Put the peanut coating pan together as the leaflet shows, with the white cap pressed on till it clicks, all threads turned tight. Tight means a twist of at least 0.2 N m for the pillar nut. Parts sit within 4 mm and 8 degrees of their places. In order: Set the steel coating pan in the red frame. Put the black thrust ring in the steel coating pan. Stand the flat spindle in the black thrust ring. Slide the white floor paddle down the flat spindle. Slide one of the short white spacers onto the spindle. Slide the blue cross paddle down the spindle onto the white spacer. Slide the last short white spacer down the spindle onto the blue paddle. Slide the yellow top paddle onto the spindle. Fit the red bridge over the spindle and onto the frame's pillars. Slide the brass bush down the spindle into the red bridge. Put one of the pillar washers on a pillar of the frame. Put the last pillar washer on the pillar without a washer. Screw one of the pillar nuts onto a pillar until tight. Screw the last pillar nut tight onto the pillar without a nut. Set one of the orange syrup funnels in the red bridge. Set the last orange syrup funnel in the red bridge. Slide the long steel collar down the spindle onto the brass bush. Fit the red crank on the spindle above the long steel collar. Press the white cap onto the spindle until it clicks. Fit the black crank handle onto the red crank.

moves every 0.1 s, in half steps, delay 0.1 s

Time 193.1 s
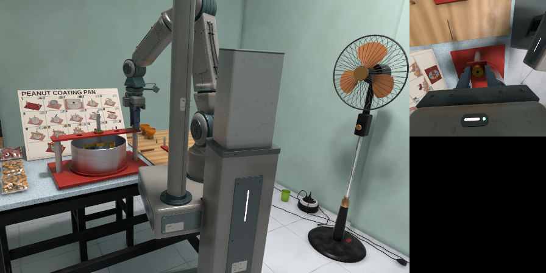C517 R434584538499600501569502428034e493473499

R502500500500396500500
R502500500500394500500
R500500500500394500500
R500500500500394500500
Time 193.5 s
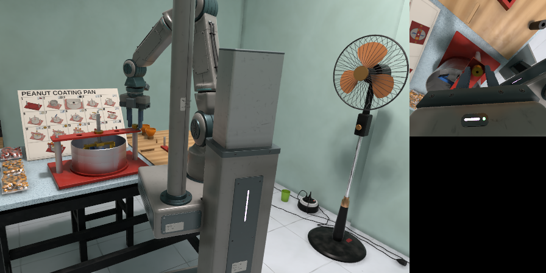C517 R434584538499600502600501507034e494473500

R500500502500394500500
R500500500500394498500
R500500500500396498500e509502519
R500500500500396500500
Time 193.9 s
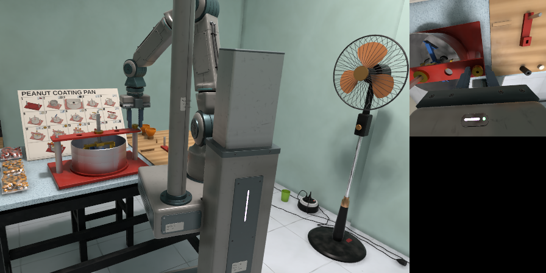C517 R434584538499600501566499576034e496473503

R502500502500394500500
R500500500500394500500
R500500500500396500500
R500500502500396500500
